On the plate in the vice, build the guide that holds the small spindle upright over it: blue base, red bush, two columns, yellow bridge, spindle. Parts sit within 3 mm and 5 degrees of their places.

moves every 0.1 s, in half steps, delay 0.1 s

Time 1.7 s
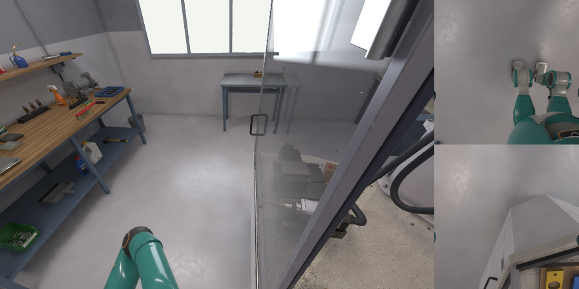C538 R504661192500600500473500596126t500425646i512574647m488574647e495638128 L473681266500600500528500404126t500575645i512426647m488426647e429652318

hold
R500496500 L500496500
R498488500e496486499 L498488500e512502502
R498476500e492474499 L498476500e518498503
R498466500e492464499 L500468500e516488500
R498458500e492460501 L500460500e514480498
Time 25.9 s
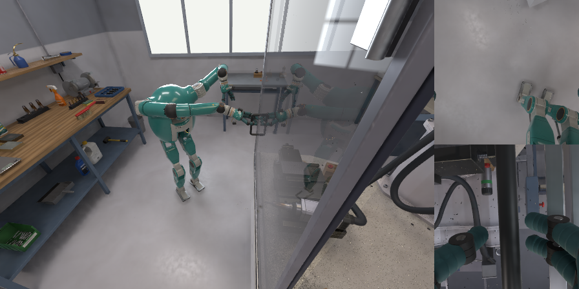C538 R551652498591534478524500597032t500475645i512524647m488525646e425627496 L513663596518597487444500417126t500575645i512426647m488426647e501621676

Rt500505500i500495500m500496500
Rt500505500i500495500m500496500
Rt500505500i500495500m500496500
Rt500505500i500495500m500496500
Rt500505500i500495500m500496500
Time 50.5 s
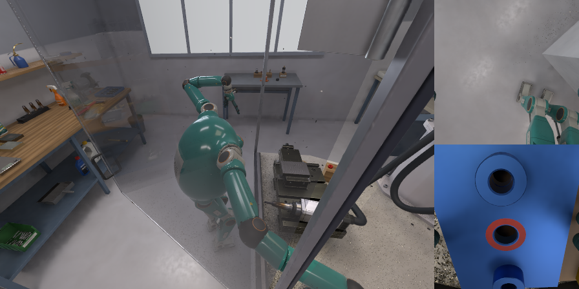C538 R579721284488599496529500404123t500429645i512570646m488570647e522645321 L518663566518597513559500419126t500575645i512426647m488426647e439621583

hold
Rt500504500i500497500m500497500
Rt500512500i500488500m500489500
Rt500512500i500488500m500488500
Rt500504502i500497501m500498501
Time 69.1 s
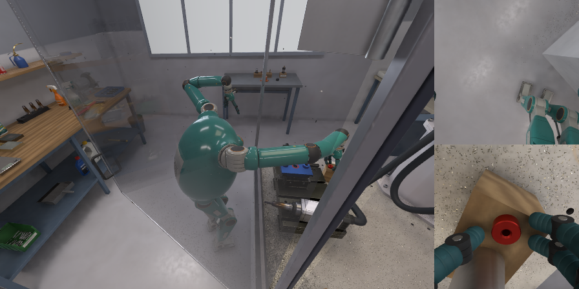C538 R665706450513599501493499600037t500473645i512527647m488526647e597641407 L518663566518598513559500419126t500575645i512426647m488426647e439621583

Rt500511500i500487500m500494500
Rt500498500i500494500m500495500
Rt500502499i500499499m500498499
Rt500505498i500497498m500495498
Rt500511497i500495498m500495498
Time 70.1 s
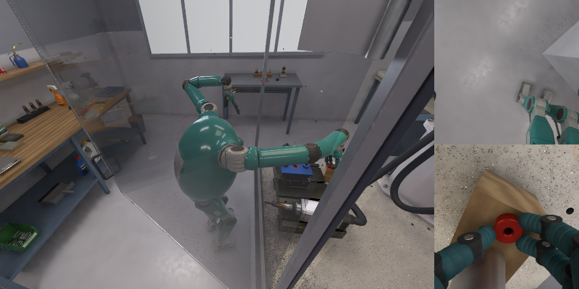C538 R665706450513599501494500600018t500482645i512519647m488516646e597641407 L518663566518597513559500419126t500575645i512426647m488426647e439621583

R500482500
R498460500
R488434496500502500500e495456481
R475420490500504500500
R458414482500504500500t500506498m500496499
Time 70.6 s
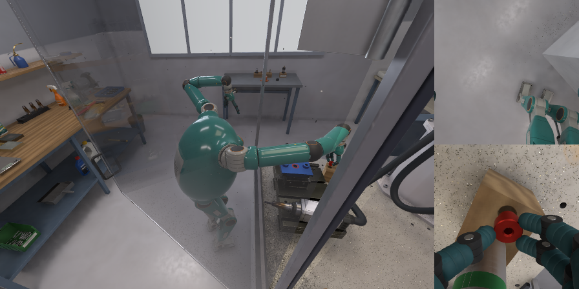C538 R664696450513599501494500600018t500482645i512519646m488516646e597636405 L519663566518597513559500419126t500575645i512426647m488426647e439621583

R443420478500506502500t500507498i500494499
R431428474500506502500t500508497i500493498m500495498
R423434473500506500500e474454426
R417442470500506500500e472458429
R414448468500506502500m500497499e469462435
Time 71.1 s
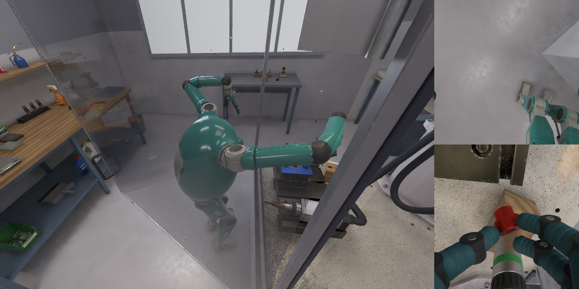C538 R646675443514599501500499600009t500487643i512515645m488512645e592622387 L518663566518597513559500419126t500575645i512426647m488426647e439621583

R412456467499508504500t500502500m500498500e467470437
R414462468499508504500t500496503i500501502m500502502e468476443
R446478480t500497502i500502501m500503501
Rt500496502i500503502m500503502
Rt500499501i500500501
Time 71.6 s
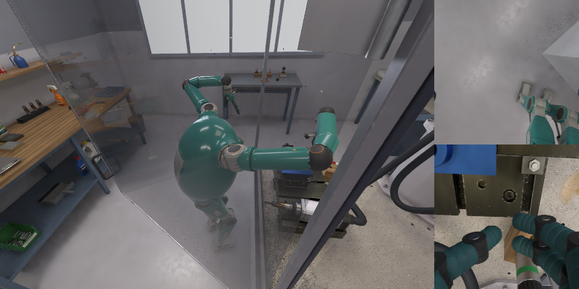C538 R627666436513599500505499600009t500487645i512514646m488512646e584615372 L518663566518597513559500419126t500575645i512426647m488426647e439621583

R502500500500500500500t500499501
hold
hold
hold
hold
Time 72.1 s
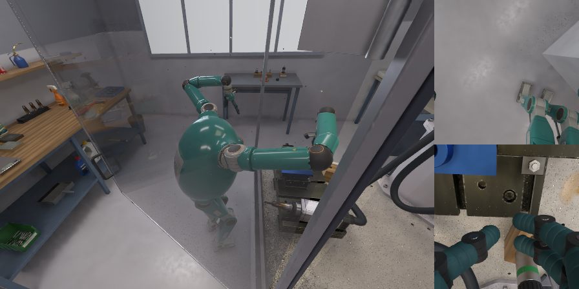C538 R627666436513599500505499600011t500485646i512513647m488514647e584615372 L518663566518597513559500419126t500575645i512426647m488426647e439621583

hold
hold
hold
hold
hold
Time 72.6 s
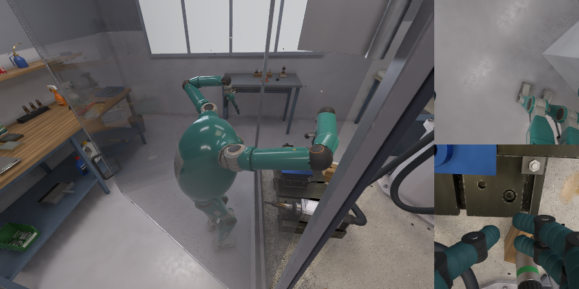C538 R627666436513599500505499600011t500485646i512513647m488514647e584615372 L518663566518597513559500419126t500575645i512426647m488426647e439621583

hold
hold
hold
hold
hold
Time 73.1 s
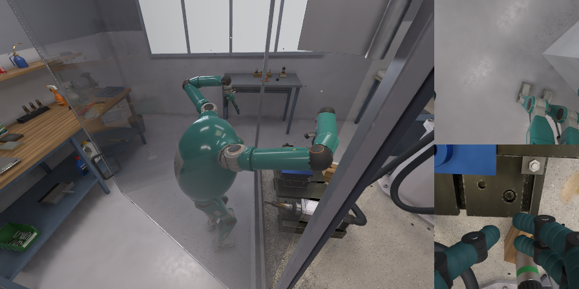C538 R627666436513599500505499600011t500485646i512513647m488514647e584615372 L518663566518597513559500419126t500575645i512426647m488426647e439621583

hold
hold
hold
hold
hold
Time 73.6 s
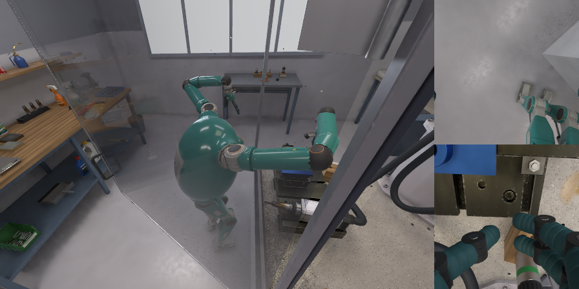C538 R627666436513599500505500600011t500485646i512513647m488514647e584615372 L518663566518597513559500419126t500575645i512426647m488426647e439621583

hold
hold
hold
hold
hold
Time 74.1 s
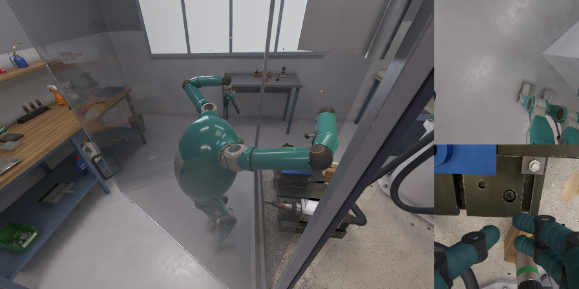C538 R627666436513599500505499600011t500485646i512513647m488514647e584615372 L518663566518597513559500419126t500575645i512426647m488426647e439621583

hold
hold
hold
hold
hold
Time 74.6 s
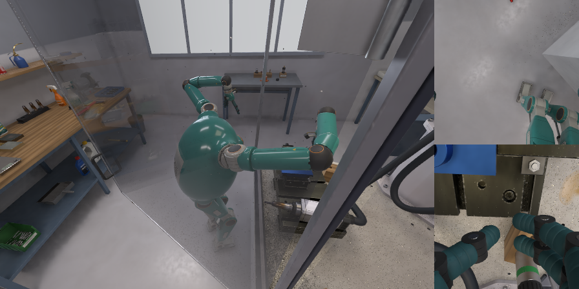C538 R627666436513599500505499600011t500485646i512513647m488514647e584615372 L518663566518597513559500419126t500575645i512426647m488426647e439621583

hold
hold
hold
hold
hold
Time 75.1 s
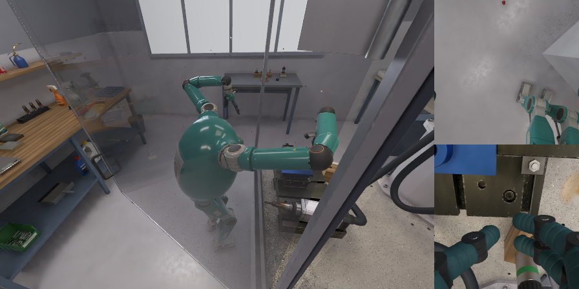C538 R627666436513599500505499600011t500485646i512513647m488514647e584615372 L518663566518597513559500419126t500575645i512426647m488426647e439621583

hold
hold
hold
hold
hold
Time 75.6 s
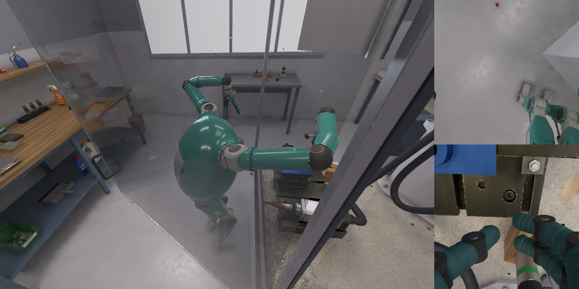C538 R627666436513599500505499600011t500485646i512513647m488514647e584615372 L518663566518597513559500419126t500575645i512426647m488426647e439621583

hold
hold
hold
hold
hold
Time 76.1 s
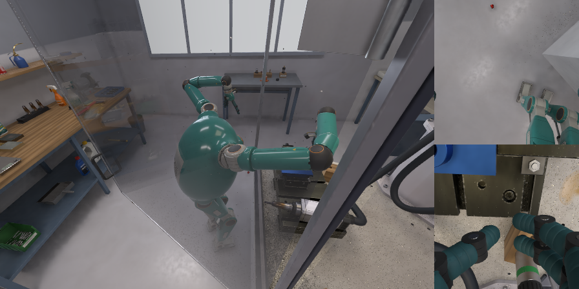C538 R627666436513599500505499600011t500485646i512513647m488514647e584615372 L518663566518597513559500419126t500575645i512426647m488426647e439621583

hold
hold
hold
hold
hold
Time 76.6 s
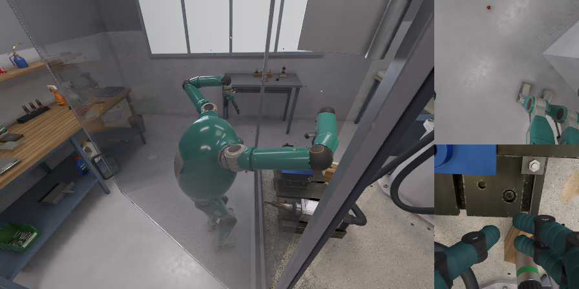C538 R627666436513599500505500600011t500485646i512513647m488514647e584615372 L518663566518597513559500419126t500575645i512426647m488426647e439621583

hold
hold
hold
hold
hold
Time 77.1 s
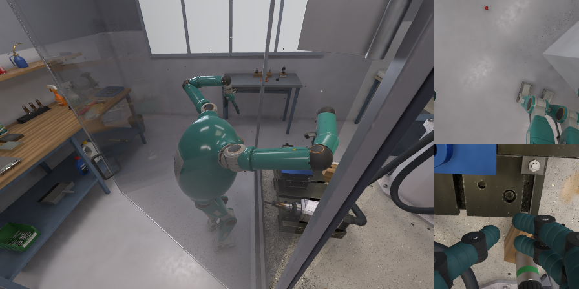C538 R627666436513599500505499600011t500485646i512513647m488514647e584615372 L518663566518597513559500419126t500575645i512426647m488426647e439621583

hold
hold
hold
hold
hold
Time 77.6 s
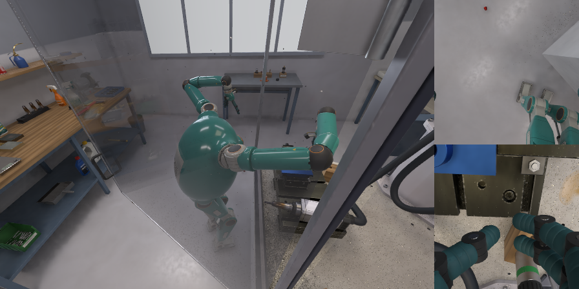C538 R627666436513599500505499600011t500485646i512513647m488514647e584615372 L518663566518597513559500419126t500575645i512426647m488426647e439621583

R484490514500486500500t500494500i500506500m500506500
R468476528500472498500t500485500i500515500m500514500
R454464542501458496500t500484500i500516500m500516500
R444456551502448498500
R440454556502444498500
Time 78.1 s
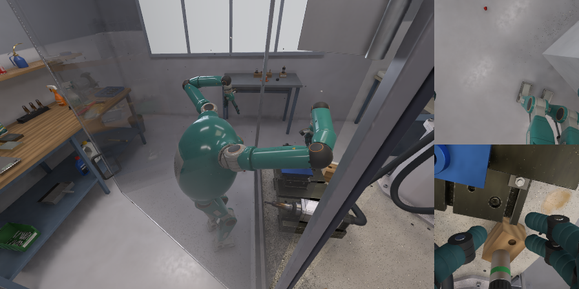C538 R619660443514599504481499598038t500471646i512527647m488527647e584613373 L518663566518597513559500419126t500575645i512426647m488426647e439621583

R440452556503442496500e501478524
R440452556501442496500e498474526
R440452556500442498500
R440456556502442498500
R442452554503446496500
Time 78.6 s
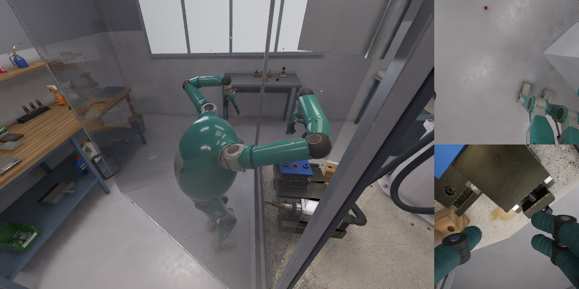C538 R603647459513598512432499573045t500468646i512530647m488531647e584607380 L518663566518598513559500419126t500575645i512426647m488426647e439621583

R451462544500456498500
R465472533502466500500
R481486518502480500500
hold
hold
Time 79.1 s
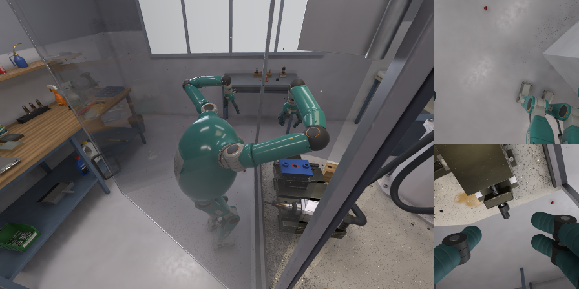C538 R593639468510598517412500548045t500468646i512530647m488531647e585604387 L518663566518597513559500419126t500575645i512426647m488426647e439621583

hold
hold
B498502498
B494505495
B490509490
B486513486
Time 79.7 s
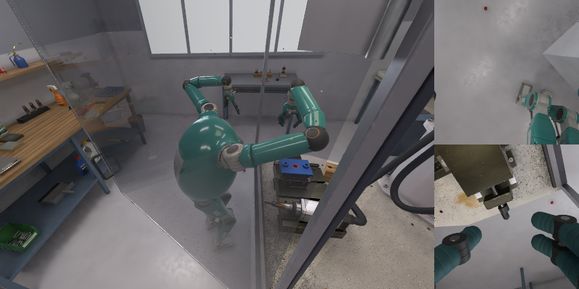C538 R592640468509598518413500549045t500468646i512530647m488531647e583605387 L518663566518598513558500419126t500575645i512426647m488426647e439621584

B482517483
B479520480
B476524476
B472527473
B470529471
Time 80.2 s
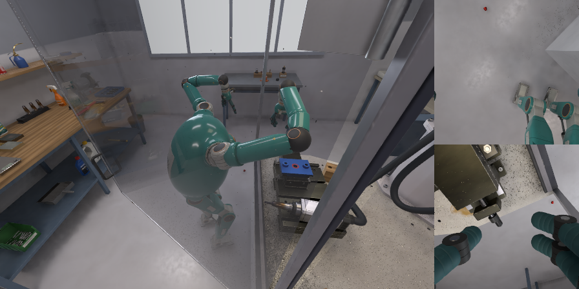C538 R580639466511598517416500555045t500468646i512530647m488531647e566605386 L513663570519598512552500415126t500575645i512426647m488426647e435621593

B467532468
B465534465
B464536463
B462538462
B461539462
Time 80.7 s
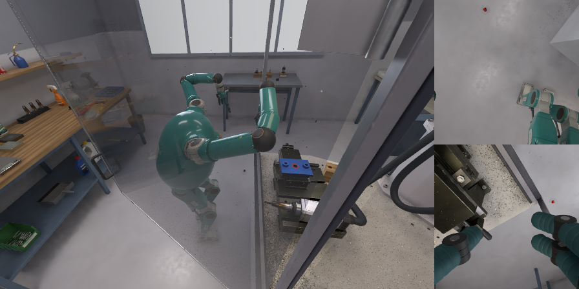C538 R558639466513598515424500565045t500468646i512530647m488531647e534605388 L504663577520598509541500409126t500575645i512426647m488426647e430621610

B460539461
B460540460
B460540460
B460539460
B461538461
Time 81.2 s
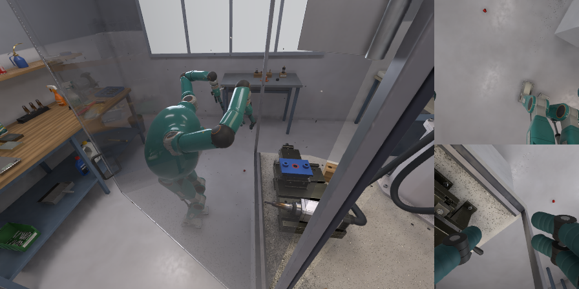C538 R531639469515598513434500575045t500468646i512530647m488531647e496605396 L495663587521597506527500404126t500575645i512426647m488426647e427621631

B462537462
B464535465
B466533467
B468532468
B471529470
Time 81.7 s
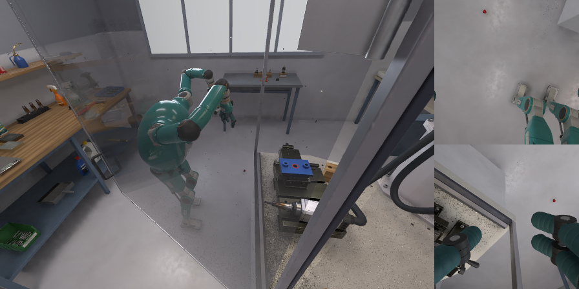C538 R510639475517598511444500583045t500468646i512530647m488531647e462605409 L489663597522597503515500401126t500575645i512426647m488426647e427621650

B474525474
B477522478
B480519481
B483516484
B487512488
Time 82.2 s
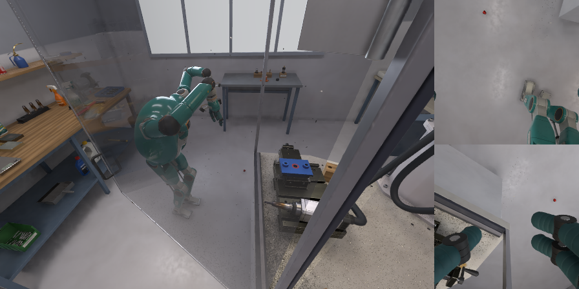C538 R493639482518598509453500588045t500468646i512530647m488531647e441605420 L485663605522597501505500400126t500575645i512426647m488426647e428621664

B492508492
B496504496
hold
B500502501
B501504502
